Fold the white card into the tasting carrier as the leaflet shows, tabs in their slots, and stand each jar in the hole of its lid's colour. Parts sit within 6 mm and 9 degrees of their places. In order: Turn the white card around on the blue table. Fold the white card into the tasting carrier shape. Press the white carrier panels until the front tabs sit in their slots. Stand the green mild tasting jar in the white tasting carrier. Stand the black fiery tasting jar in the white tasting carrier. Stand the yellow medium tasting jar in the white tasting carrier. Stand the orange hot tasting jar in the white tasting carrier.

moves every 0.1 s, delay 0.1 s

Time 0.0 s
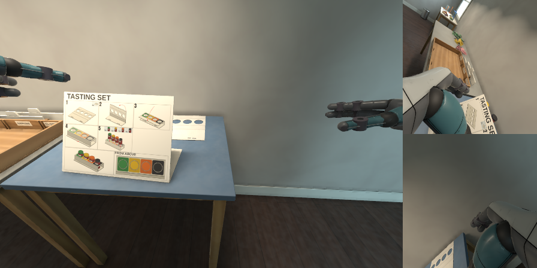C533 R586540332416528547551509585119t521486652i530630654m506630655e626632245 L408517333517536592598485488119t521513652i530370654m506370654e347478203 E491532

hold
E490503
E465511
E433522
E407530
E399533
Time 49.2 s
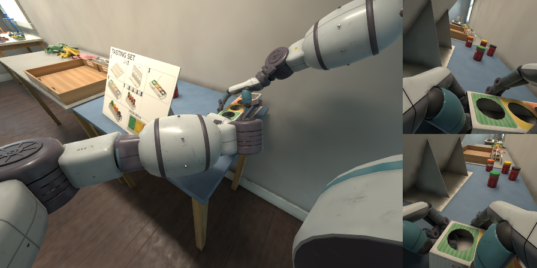C542 R533592379480590463421507561092t521505654i531617656m506617655e633482317 L522597372533565568590500456000t527451652i526435654m509445585e422560287 E460542

R503506500505500507500 L502517501507501496500m500500503e496491500
R503507500505500507500 L502516501506501496500t495501500i499497501e499477504
R503507500505500506500 L502516502504501497500t495498499i499500500m499500500e502476505
R503507500504500505500 Lt495495499i500502499m500500496e503487504
R502506500503499504500 L502514503t495494498i500503499
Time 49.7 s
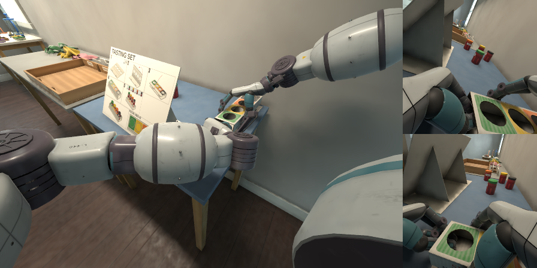C542 R533594379469591471421493561086t521508654i530615656m506614655e642492313 L522598372538552576589501455000t527451652i526435653m508445587e420551288 E460542

Lt495493498i500504499m500500496
Lm500500496
Lt495494498
Lt495495498i500502499m500499497
Lt495497499i499500500
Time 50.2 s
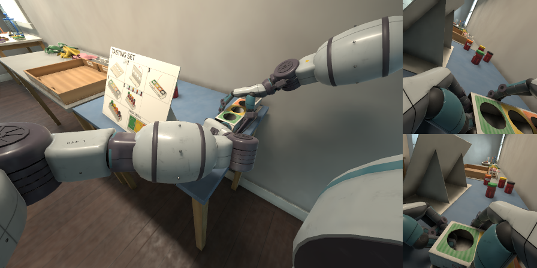C542 R533594379467590473421489561085t521508654i530615656m506614655e643493312 L522598372538553576589501455000t527451652i526435653m509445580e420551288 E460542

R501504502t500512500i500487501m500495500 Lt495498499i499499500m500499500
Rt500511500i500488501 Lt495496499i499501500m500500501
R501504501500500501500t500510500m500496500 Lt495495499i500502500
R501505501 Lt495494498i500504499m500500499
Ri500489501 Lt495495498i500503499
Rt500509500 Lt495497499i499500500
R501505501500500501500 Lt495498499i499499500m500500501
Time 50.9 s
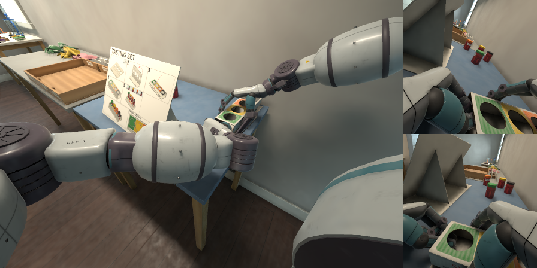C542 R533594379466590473421489561086t521508654i531615656m506614655e644494312 L522598372538553576589501455000t527451652i526435653m509444579e420551288 E460542

R501505501501500501500 Lt495499500m500501503
Rt499509500 Li499498501m500501504
Lt495497499i499501500
Lt495496499m500500499
Lt495498499i499500500
Lt495499499i499499500m500500499
Lt495500500i499498501m500500501
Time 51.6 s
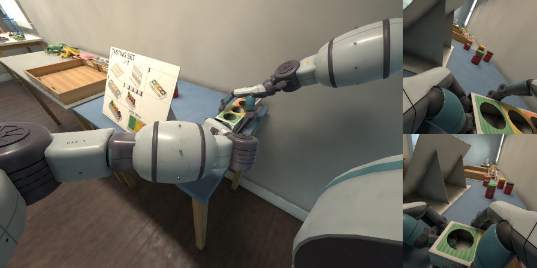C542 R533594379466590474422488561086t521508654i531615656m506614655e644494311 L522598372538553576589501455000t527451652i526435653m509445582e420551288 E460542

Lm500500503
Lt495496499i500502500m500500502
Rt499507500i500492500m500497500 Li499501500m500500499
Rt499506500i500493500m500498500 Lt495498499i499499500
Rt499505500 Lt495499500i499498501m500500499
Rt499504500 Lt495500500i499497501m500500502
Rt499503500 Lm500500503
Ri500493501m500498500 Lt494501500i498496501m500500504
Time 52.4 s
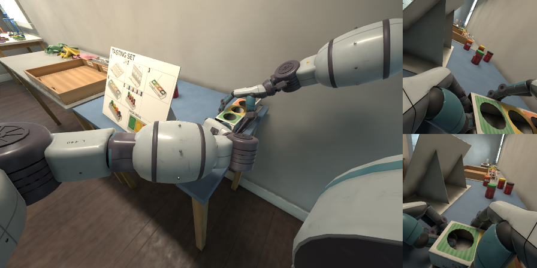C542 R533594379466590474422488561087t521507654i531615655m506614655e644494311 L522598372538553576589501455000t527451653i526435654m509445583e420551288 E460542

Ri500494501 Lm500500503
Rm500499500 Lt494502500m500500503
Li499496501m500500503
Rt499508500i500490500m500494500
Lt495500500i499498501
Lt495496499i499501500m500500498
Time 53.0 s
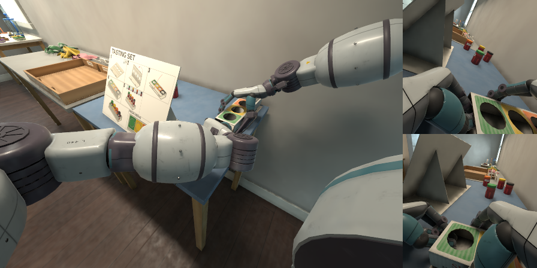C542 R533594379466590474422488561087t521506654i531615655m506614655e644494311 L522598372538553576589501455000t527451652i526435653m509445589e420551288 E460542

Rm500496500 Lt495494498i500503499m500500496
Lt495495498i500502499
Lt495496499i500501500m500500496
Rt499507500i500493501 Lm500500496
Rt499506500i500494501 Lt495495498i500503499m500500496
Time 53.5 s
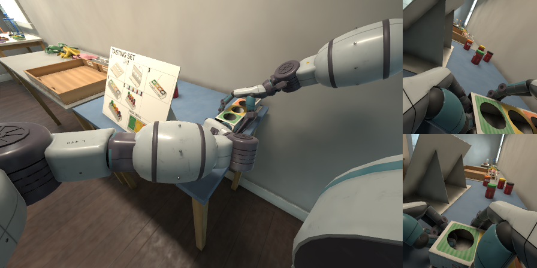C542 R533594379466590474422488561087t521506653i531614655m506614655e644494311 L522598372538553576589501455000t527451652i526435653m509445584e420551288 E460542

R501504502500500501500i500493501 Lt495496499i499501500m500500497
Rm500497500 Lt495498499i499499500m500499498
R501505501501499502500t499505500 Lm500499500
Lt495499500i499498501m500500502
Lt495498499i499500500m500501503
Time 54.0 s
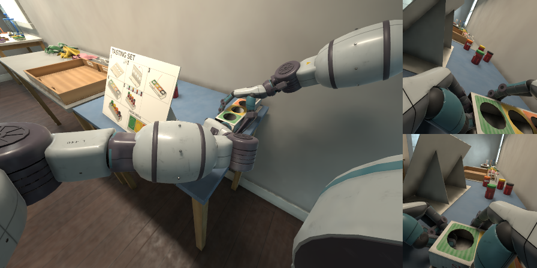C542 R533594379465590475422486560088t522506653i531615655m506614655e645496311 L522598372538553576589501455000t527451652i526435653m509444580e420551288 E460542

Lt495495498i500503499m500500501
R501505501 Lt495496499i499501500m500500498
Li499502500
Lt495494498i500503499m500500498
Lt495496498i500501499
Lt495498499i499499500
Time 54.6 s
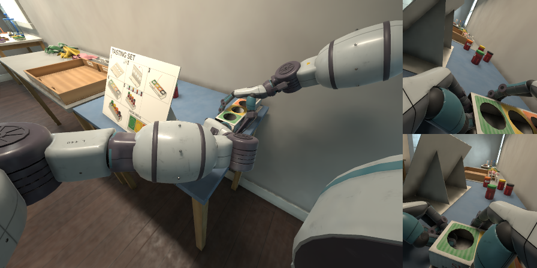C542 R534594379465590475421486560088t522506653i531615655m506614655e645495311 L522598372538553576589501455000t527451652i526435653m509445580e420551288 E460542

Lm500500501
Lt495495499i500503500
Lt495491497i500506498
R501505502500500501500 Lt495492497i500505498m500500499
Lt495495498i500502499
R501504502499500500500 Lt495497499i499501500
Lt495496499
R500503502
R501503501500500500500 Lt495496499
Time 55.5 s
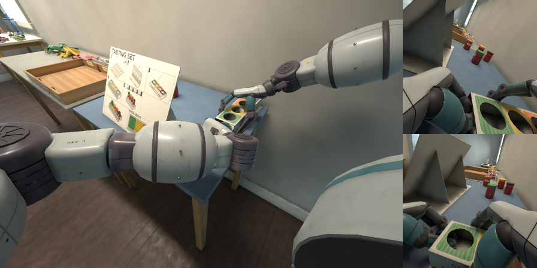C542 R534595379465590474422487561089t522505653i531615655m506614655e645495311 L522598372538553576589501455000t527451652i526435653m509445580e420551288 E460542

Lt495498499i499499500
Lt495499500i499498501m500500502
Lt495500500i499497501m500500503
Li499498501m500501504
Li499497501m500501504
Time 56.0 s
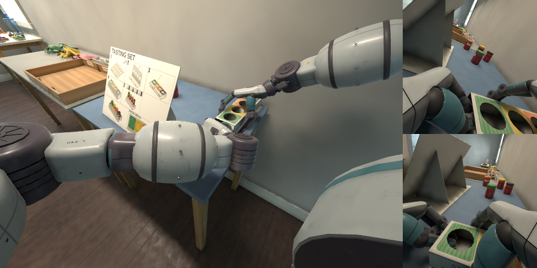C542 R534594379465590474422487561089t521505653i531615655m506614655e644495311 L522598372538553576589501455000t527451653i526435653m509445582e420551288 E460542

Lt495501500i499496501m500500504
L502513503
L502511502t494503500i498494501m500500503
L501508501t494507501i498491502m500500505e500507499
L501502500497500501500t494508501i498490502m500500506e499509498
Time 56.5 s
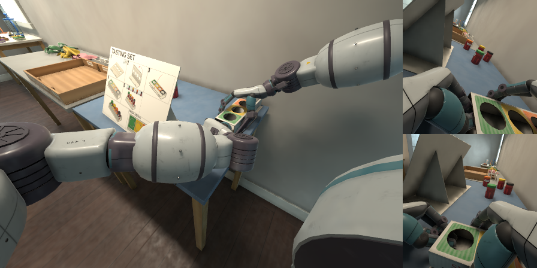C542 R533594379465590474422487561089t521505653i531615655m506614655e644495311 L522597371538553576589501455000t527451652i526434653m509446588e420551288 E460542

L499497497497500501500t494509501i498490502e495510496
L496493493t493508501i497490502e491510494
R501503501 L492490488t494506500i498492501e488506493
Rt497507500 L490489483499500500500t498502500e486502492
L491487480498500501500t501499500i500501500e485501492
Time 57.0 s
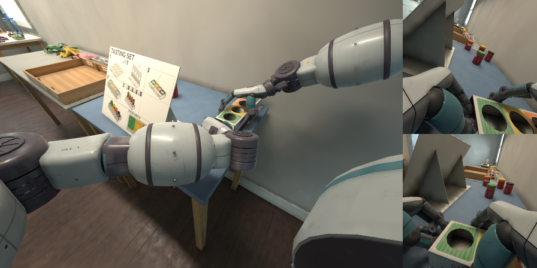C543 R533595379465590474422487561090t522504653i531614655m506614655e644495310 L520594367538555574589500455008t519461653i523422655m509445593e415555284 E460542

L496481483497500502500i501503500e493496497
L504476488496500502500
L512474497496500502500t501499500
L517478504496500502500
L519487510496500502500
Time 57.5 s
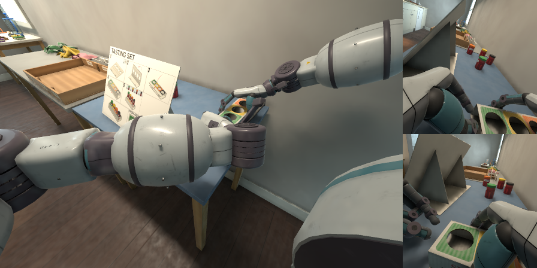C543 R533595379465590474422487561090t522504653i531614655m506614655e644495310 L521583361536561571589500455005t521460653i524424655m509445593e417550286 E460542

L518497512497500502500
L513505510498500501500
L507510506
L502511502
L501510501
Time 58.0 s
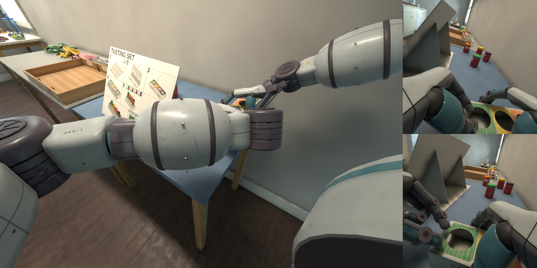C543 R533595379465590474422487561089t522504653i531614655m506614655e644495310 L527584365535564568589500455005t521460653i524424655m509445593e423550289 E460542

L500507500
L500507501
Lt496501500
hold
Lt495501500i499500499
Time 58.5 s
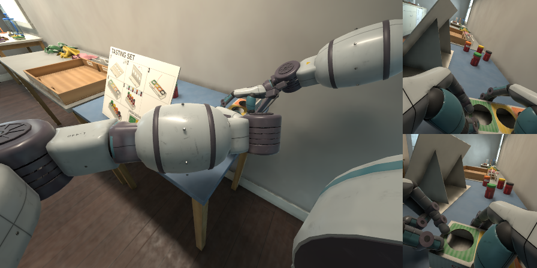C542 R533595379465590474422487561089t521504653i531614655m506614655e644495311 L527585364535564569589500455003t524458653i524424655m509445593e423551289 E460542

Lt494502500
R500501501500500500500
Lt493502500
hold
Lt492502500
R500501501500500500500 Li499501501
Lt491502501
hold
Lt491503500
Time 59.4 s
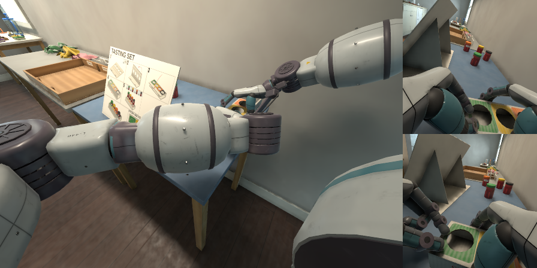C542 R533595379465590474422487561089t520504653i531614655m506613655e644494311 L527585364535564569589500455003t523458653i524425655m509445593e423551289 E460542

Rt499506501i500495500m500498500 Lt490503500i499500500
Rt500503500i500498500m500499500
R501503501500499500500t500500499i500501500m500501500 Lt489504499i499499499
Rt500499500
Ri500501500m500501500 Li500499500
Rt499498500i500501500m500501500 Lt489504500
Rt499496500i500502500m500503500
Rt499491500i500506500m500506500 Lt488504500
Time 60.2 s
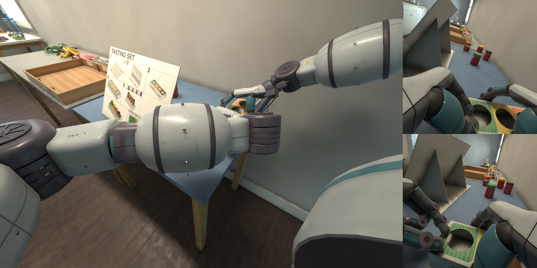C542 R533595379466590474422488561092t522503653i531616655m506615655e644494311 L527585365535564569589499455004t523459653i524424655m509445593e423551289 E460542

Rt499486500i499509500m500509500
Rt500489499i499506500m500510500
Rt501492499i499507499m500509500 Lt488504500
Lt487504500
hold
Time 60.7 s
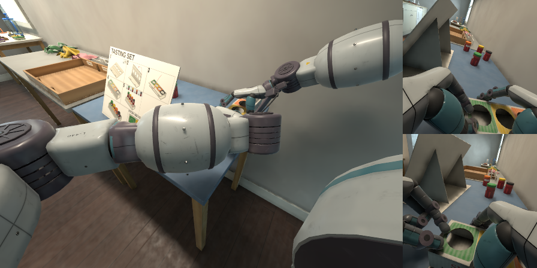C542 R533595379465590474422487561119t521487652i530628654m506629655e644495311 L527585365535563569589499455004t523459653i524424655m509445593e423551289 E460542

hold
Lt487505500
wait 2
R500500501
hold
R500498501 L500505501t486505499
R500495500 L500502501
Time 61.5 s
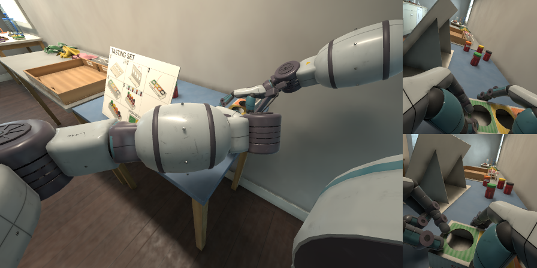C542 R533595379465590474422487561119t521486652i530629654m506630655e644495311 L527585365535563569589499455004t522459653i524424655m509445593e423551289 E460542

R500485500 L500496500499501501500
R500474500 L499488499
R500462500 L496481496498502498500
R500456500e498477485 L493476493496503494500t503500501e482485493
R500462499e498482487 L489475489493505491500t510497501e473473489
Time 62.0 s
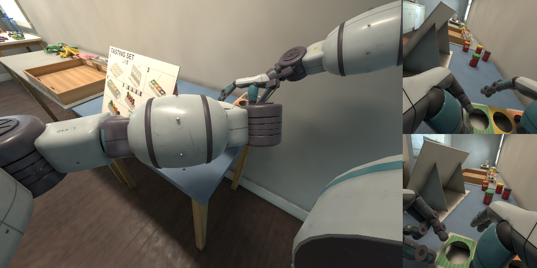C543 R533580379465590474422487561119t521486652i530629654m506630655e643485305 L526578363539564565588494453008t510463653i524424655m509445593e419546287 E460542

R500474499e498488491 L487475487492506489500t511496501e467462484
R500487500e499494496 L486476487491507488500t507497500e464458480
L486475486490507487500e463468477
L487476486490507487500e466486477
L487478487491507488500
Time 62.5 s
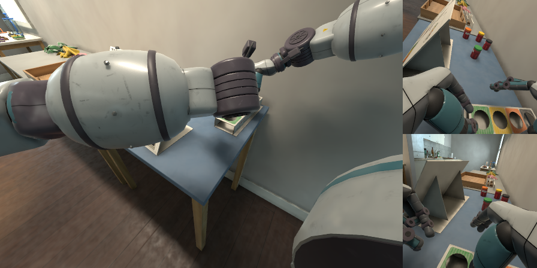C543 R533572379465590474422487561119t521486652i530630654m506630655e643482302 L520565355560563550578468446005t521459653i524424655m509445593e402531278 E460542

L490482490493506490500
L493488493495504493500
L497494497497502496500
L499498499
hold
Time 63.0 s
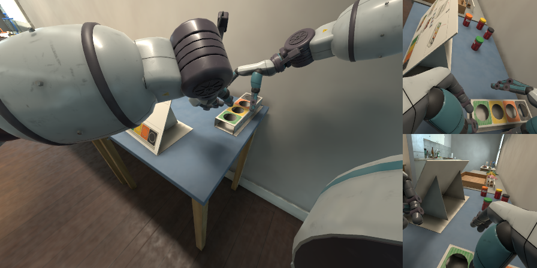C543 R533573379465590474422487561119t521486652i530630654m506630655e643482302 L517559352569559541571456445004t521459653i524424655m509445593e395533273 E460542

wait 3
R500499500
R500498499
R500498498
hold
hold
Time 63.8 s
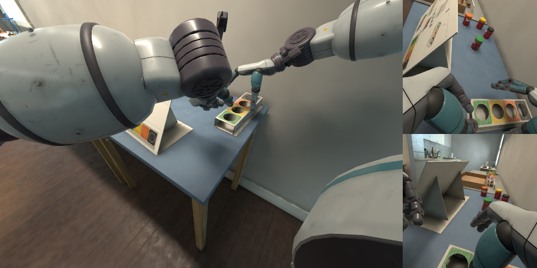C543 R533572378465590474422487561119t521486652i530630654m506630655e643481302 L517559352569559541571456445004t521459653i524424655m509445593e395533273 E460542

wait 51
Ri499500500m500497500
Ri497500500m500472497
Ri494500499m500445479
Ri493500499m502436451
Rm503457446
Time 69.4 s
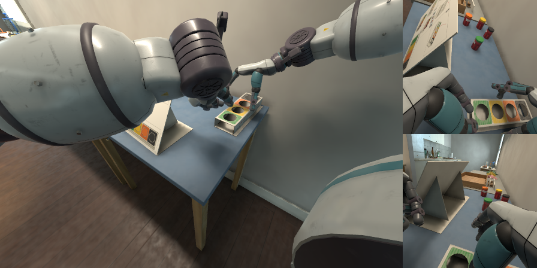C543 R533572378465590474422487561092t521486652i524626654m506571630e643481302 L517559352569559541571456445004t521459653i524424655m509445593e395533273 E460542

Rm502483463
hold
hold
hold
R499500501500501501500t500506502i500498501m500500499 L498501497499502501500
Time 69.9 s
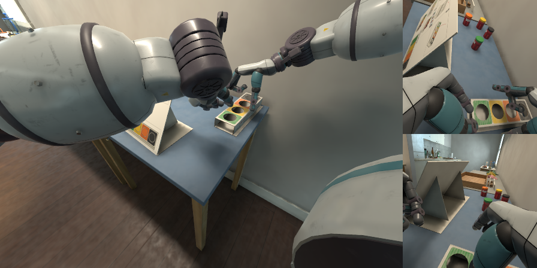C543 R533572378465590474422487561083t521486652i522626654m508554594e643481301 L517559352569559541571456445004t521459653i524424655m509445593e395533273 E460542

R497500502500503503500t500510502i500495501 L495501493498504501500
R494499504501506506500t500512501i500492500 L491502488497507501500
R492499505501509509500t500511500i500491500 L488502483496510502500
R490499506501512511500t499509499i499491499 L485503478495513503500
R488499508502514512500t500501500i500498500 L483504475494515503500
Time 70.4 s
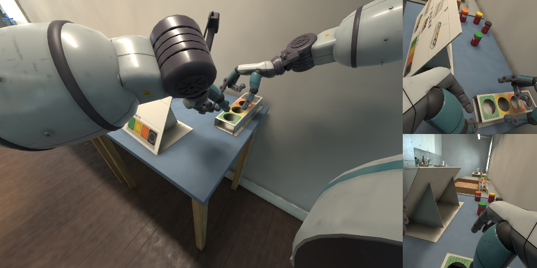C543 R530571381452585480432478570061t521502653i522613655m508554593e647488300 L512560344572564527564455438004t521459653i524424655m509445593e388533266 E460542

R487499508502514513500t500505500i500493500m500500498 L482504474493516503500
R487500508502514513500t500503500i500497500m501500500 L482504474493516503500
R488500507502513512500t500503500i500498500m500499500 L484504477494515503500
R490500506502512511500t500507500i500494500m500500498 L486504480494514502500
R491500506502511510500t500501500i500501500m500500501 L487503481494513502500
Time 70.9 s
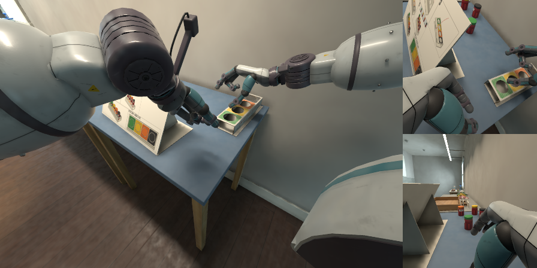C543 R523570386431573498458463583053t521507653i522608655m509554592e656506298 L504563330572569501548451428004t521459653i524424655m509445593e378534256 E460542

R490500505501510509500i500502500 L488503481495512502500
R490500505501510509500e506537502 L487504481495511503500e491498488
R488500505502511510500e504536504 L487504480494512503500e490499488
R488500507502512511500e501534507 L485504478494514503500e491501488
R486500507502513512500e497531512 L485504477494514503500e492502489
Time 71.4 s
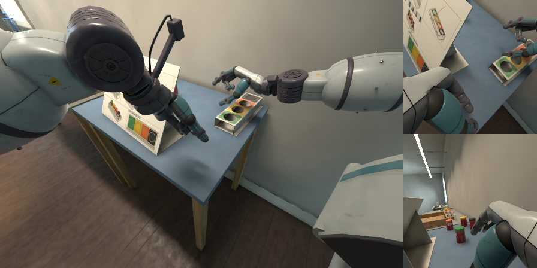C543 R517569389421559514482455588054t521507653i522609655m509554593e658525300 L496565318566572479534446423004t521459653i524424655m509445593e372534249 E460542

R485500508502514513500e493526516 L486504479494513503500e493502490
R483499509501514512500 L489503483495511502500e497502494
R481500514499512510500 L492502488496508501500e498502496
R478502520497509507500 L495502493498505501500
R473503528494506503500
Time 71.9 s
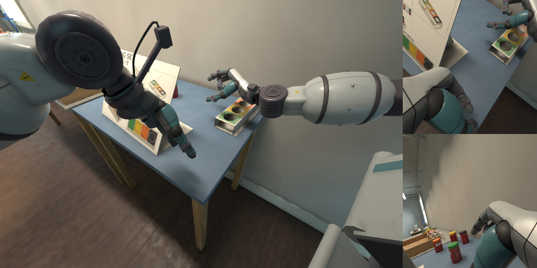C543 R507568397416543532510455589054t521507653i522609655m509554593e652535312 L491566309559572463523442422004t521459653i524424655m509445593e370536245 E460542

R470503535490504499500
R468503540487502497500 L500500500499500500500
R467502542486500496500
R466502543486499495500
R465502543487500495500
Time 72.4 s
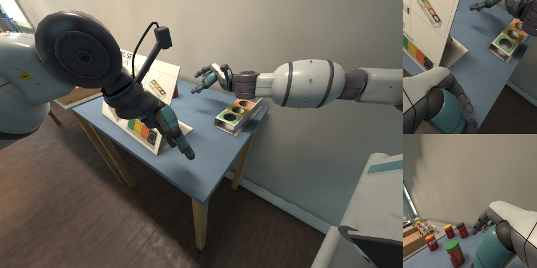C543 R490570418418553523511475596054t521507653i522609655m509554593e636539332 L491566309558572462523441423004t521459653i524424655m509445593e370535245 E460542

R465502543487500496500
R467502541487500496500e456501534
R471501537488500496500
R477499529491500497500
R485500520494500497500
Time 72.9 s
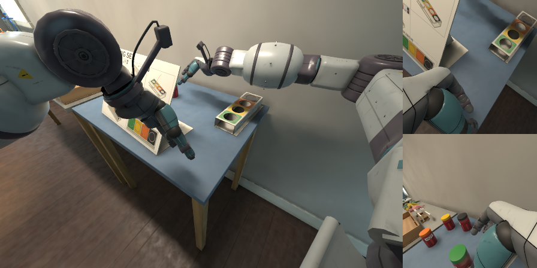C543 R475572437422562509509497600054t521507653i522609655m509554593e615540348 L491566309558572462523441423004t521459653i524424655m509445593e370535245 E460542

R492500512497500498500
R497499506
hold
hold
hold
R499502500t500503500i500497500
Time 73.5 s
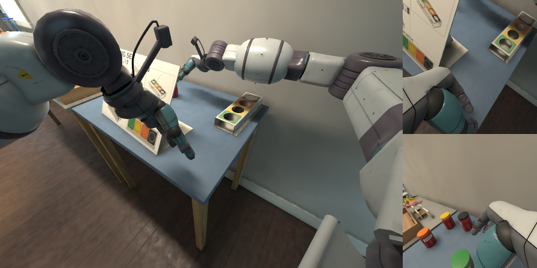C543 R472572440423563507509499600054t521507653i522609655m509554593e611540351 L491566309558572462523441423004t521459653i524424655m509445593e370535245 E460542

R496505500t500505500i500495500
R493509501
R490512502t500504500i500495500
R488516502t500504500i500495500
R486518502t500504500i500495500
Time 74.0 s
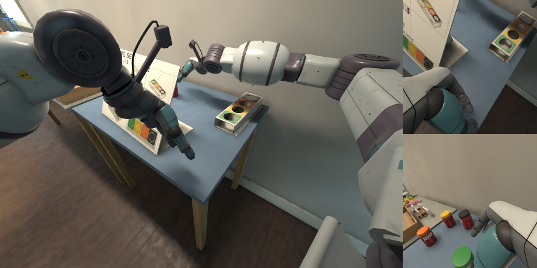C543 R469576440423563507509499600045t522512653i522603655m509554593e608542352 L491566309558572463523441423004t521459653i524424655m509445593e370535245 E460542

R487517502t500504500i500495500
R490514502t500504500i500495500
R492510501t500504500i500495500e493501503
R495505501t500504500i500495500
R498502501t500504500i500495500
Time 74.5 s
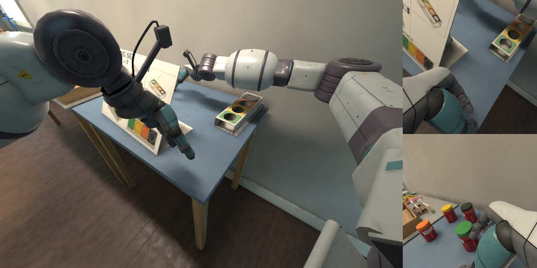C543 R463584441423563507509499600035t522519653i522595655m509554593e603544355 L491566309558572462523441423004t521459653i524424655m509445593e370535245 E460542

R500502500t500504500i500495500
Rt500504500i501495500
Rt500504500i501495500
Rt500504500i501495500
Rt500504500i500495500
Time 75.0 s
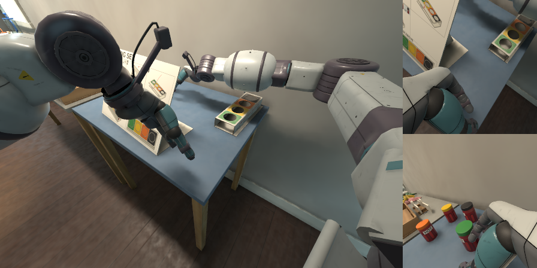C543 R463584442423563507509499600026t521524653i523587655m509554593e603544355 L491566309559572462523441423004t521459653i524424655m509445593e370536245 E460542

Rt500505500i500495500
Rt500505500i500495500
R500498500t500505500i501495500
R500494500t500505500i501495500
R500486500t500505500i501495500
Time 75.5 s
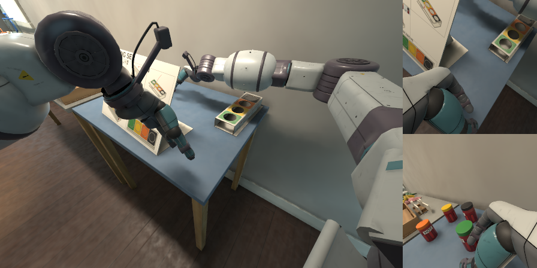C543 R463584442423563507509499600015t522531653i523579655m509554593e603544355 L491566309559572462523441423004t521459653i524424655m509445593e370536245 E460542

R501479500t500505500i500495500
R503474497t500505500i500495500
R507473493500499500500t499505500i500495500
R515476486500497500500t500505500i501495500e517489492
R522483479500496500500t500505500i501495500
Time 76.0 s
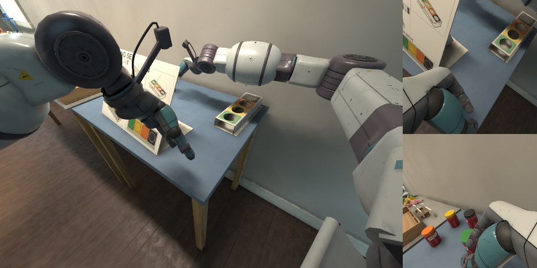C543 R465572440423563507508499600003t521539653i524572655m509554593e607540353 L491566309559572462523441423004t521459653i524424655m509445593e370536245 E460542

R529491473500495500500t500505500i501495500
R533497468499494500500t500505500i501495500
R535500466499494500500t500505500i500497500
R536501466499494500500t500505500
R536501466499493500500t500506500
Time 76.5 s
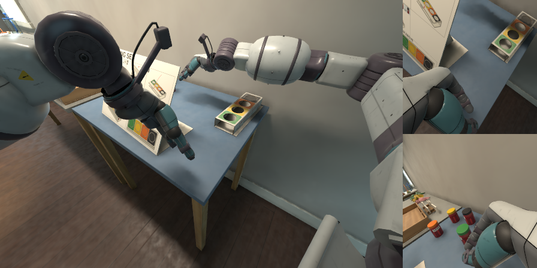C543 R481568424423563500500499600000t522547654i525566655m509554593e627538340 L491566309559572462523441423004t521459653i524424655m509445593e370536245 E460542

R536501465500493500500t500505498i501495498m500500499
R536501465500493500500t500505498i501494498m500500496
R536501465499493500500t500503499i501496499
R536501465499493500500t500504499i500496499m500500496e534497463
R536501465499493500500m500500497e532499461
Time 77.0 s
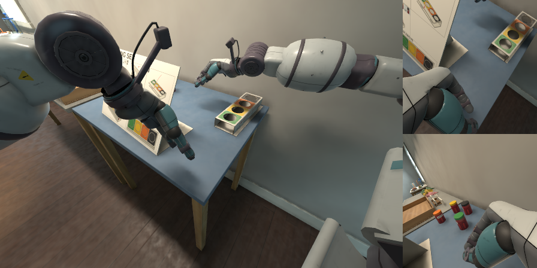C543 R500568405423563492489499599000t521549653i525565655m509554590e646536321 L491566309559572462523441423004t521459653i524424655m509445593e370536245 E460542

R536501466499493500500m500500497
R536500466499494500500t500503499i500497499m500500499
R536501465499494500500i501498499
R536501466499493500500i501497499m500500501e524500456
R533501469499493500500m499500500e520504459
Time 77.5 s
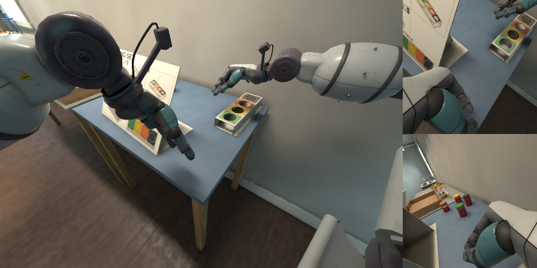C543 R519568386424563484479499598000t521549653i525565655m509554587e660535298 L491566309559572462523441423004t521459653i524424655m509445593e370536245 E460542

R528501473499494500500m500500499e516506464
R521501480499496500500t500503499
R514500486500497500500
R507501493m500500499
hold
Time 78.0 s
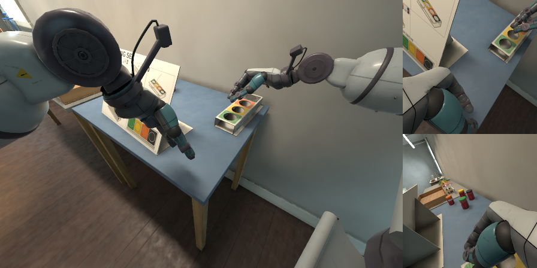C543 R531568374426563479472499596000t521549653i525565655m509554586e665536285 L491566309559572463523441423004t521459653i524424655m509445593e370535245 E460542

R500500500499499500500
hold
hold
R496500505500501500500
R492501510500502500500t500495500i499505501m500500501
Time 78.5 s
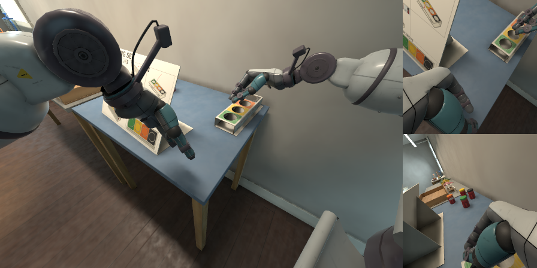C543 R531568374426563478471500596000t521549653i525565655m509554585e665536286 L491566309559572462523441423004t521459653i524424655m509445593e370535245 E460542

R486501518500503500500t499475502i497524503m500500504
R480502525500504500500t500467501i496541500m500500507
R474502531500505500500t500464499i498531499e485498536
R471501535500506500500i499522497e479501541
R470501537500507500500t500489498
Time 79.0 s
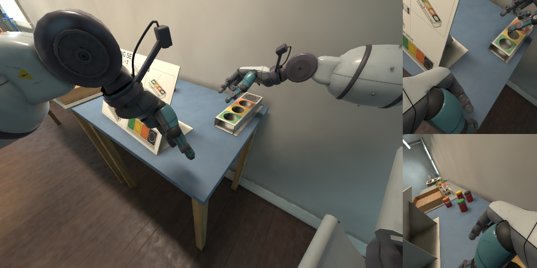C543 R521569387424563482477500597046t521512654i522603656m509554592e658535302 L491567309558572463523441423004t521459653i524424655m509445593e370536245 E460542

R469503537500507500500t500497500i499505499
R469500538501507500500
R470501538501507500500i500499500
R470501538501507500500
R469502538501507500500
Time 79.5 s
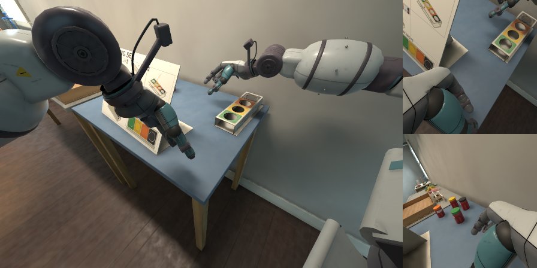C543 R505569407423563491488500599055t521506653i521610655m509554592e644536323 L491565309558572463523441423004t521459653i524424655m509445593e370535245 E460542

R469502538501507500500
R469501538501507500500e468503533
R469501538500507500500e465500532
R469500538501508500500
R470502537501508500500
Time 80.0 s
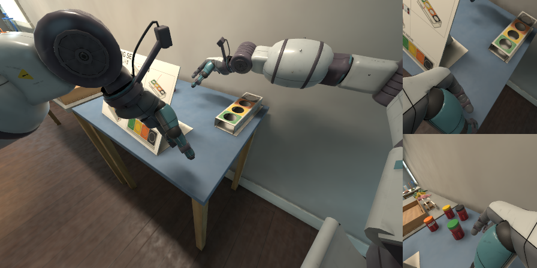C543 R489571428422563499499501600055t521506654i521609655m509554592e626538341 L491566309558572462523441423004t521459653i524424655m509445593e370536245 E460542

R469502538501507500500
R469502538500507500500
R470502537500507500500e459503524
R473501533501507500500e463500520
R477500529501506500500
